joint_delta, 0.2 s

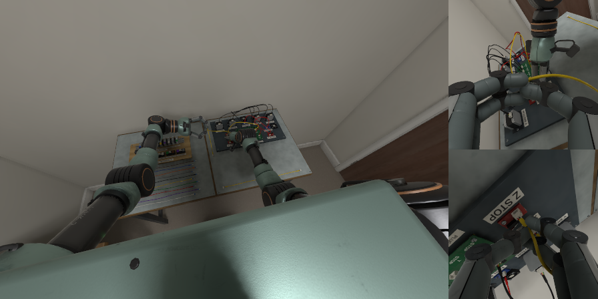R joints 15 -4 68 6 -50 -58, 620 -173 51, 54 14 -83, 44 79 42, 0, tips 0 1 143, 12 10 148, -12 1 146. L joints 42 -5 33 70 -81 -53, 605 -38 219, 0 -95 -31, -77 20 -61, 0, tips 0 5 129, 12 -3 131, -12 -3 131. Torso joints 889. Base. Camera 118 -14 812, 50 -11 -86, -22 -98 0

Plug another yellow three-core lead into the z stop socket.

R502500491496500501500t500515491i500477490m500485492 L504500494500501498501t500486489i500512492m500512492 B500500500
